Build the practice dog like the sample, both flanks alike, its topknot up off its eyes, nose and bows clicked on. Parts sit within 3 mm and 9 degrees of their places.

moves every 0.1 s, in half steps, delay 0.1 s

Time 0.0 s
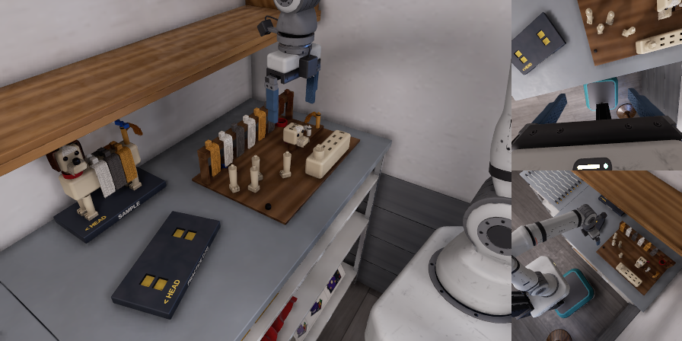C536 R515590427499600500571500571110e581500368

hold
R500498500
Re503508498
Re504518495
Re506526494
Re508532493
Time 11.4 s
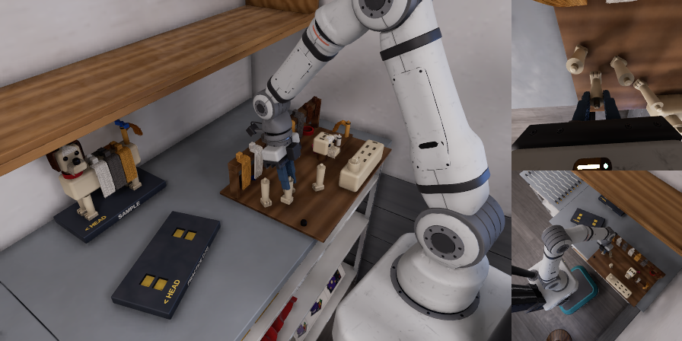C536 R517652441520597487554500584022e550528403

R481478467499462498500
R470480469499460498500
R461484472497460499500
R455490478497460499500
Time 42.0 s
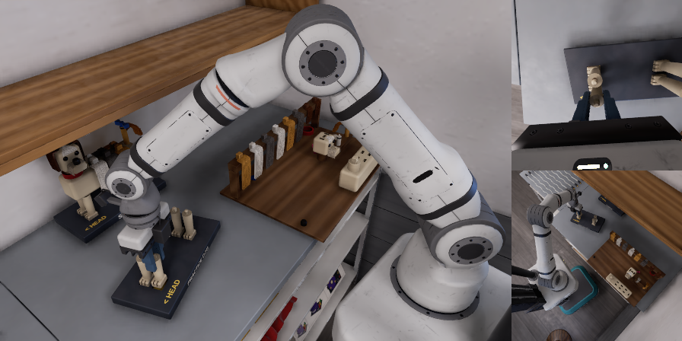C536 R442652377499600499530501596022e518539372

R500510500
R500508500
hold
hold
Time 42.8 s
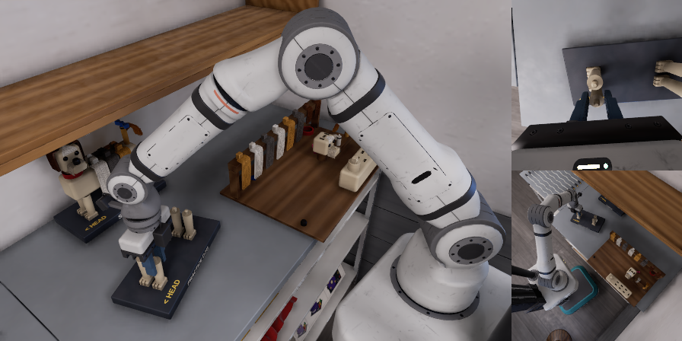C536 R442654377499600499530501595031e518540372

R500490500
R500470500
R504454502
R508452507500502500500
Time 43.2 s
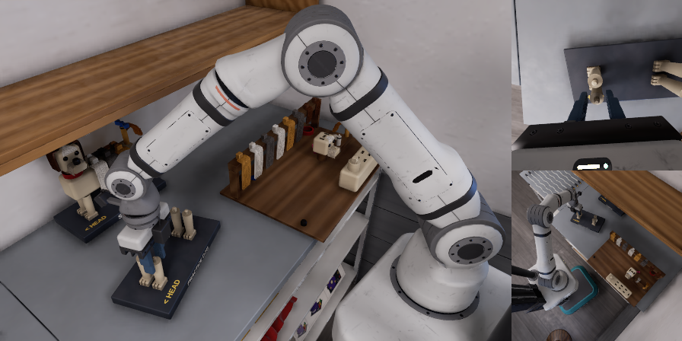C536 R442650377499600499530501596032e519539372

R522460518500508500540
R541470534500518500540
R562476552499526498540
R579482565499532498534
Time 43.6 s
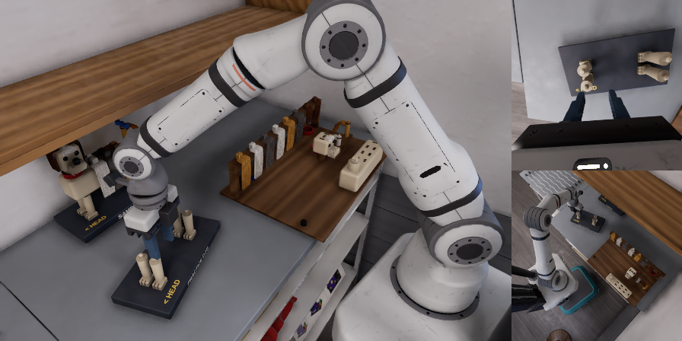C536 R448643382499600499538501593046e525534373

R588486572499534498500
R591488574500536500500
R591492574499536498500
R591494574499536498500
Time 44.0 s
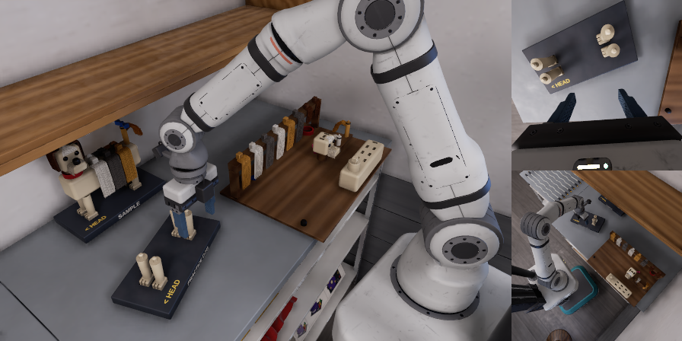C536 R465640397499600499559502581076e537527378

R592496576501536497500
R591496574501536497500
R591496574501536497500
R591498574502536499500
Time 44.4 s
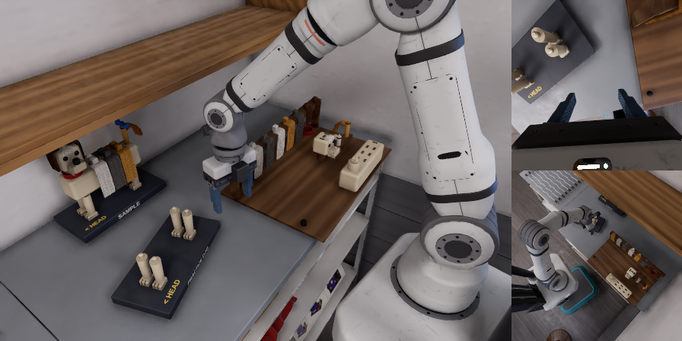C536 R484639412500600498577502563076e549522382

R593498573502538499500
R593498573501538497500
R591496574501538497500
R592498576501536497500
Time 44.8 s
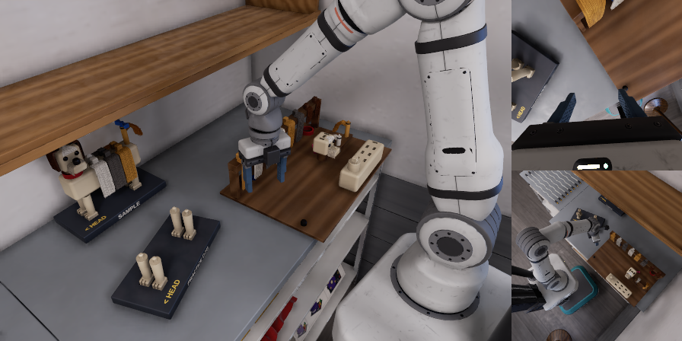C536 R502639428500600498591501540076e558520385

R591498574502536499500
R593500573502536499500
R593500573501538497500
R592500576501538497500
